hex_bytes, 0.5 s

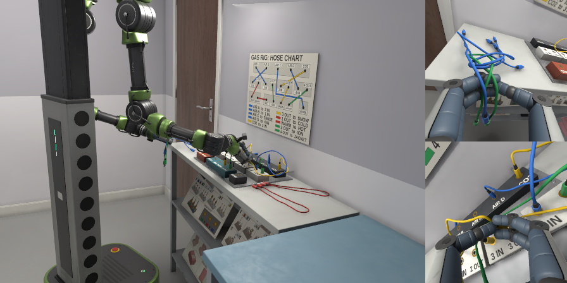R 178 412 1391, 75 56 36, 6 49 -87, 0, tips 0 -8 128, 12 3 132, -12 3 128. L -203 443 1739, 89 41 23, 32 -19 -93, 0, tips 0 3 129, 12 -2 131, -12 -3 130. Base. Camera 1334, 1 24 97, 100 -3 0

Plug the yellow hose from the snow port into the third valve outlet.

7E280F81680D7FC815FF0800800800800800800800800800800800800800800800FFF800800800800800800800800800800800800
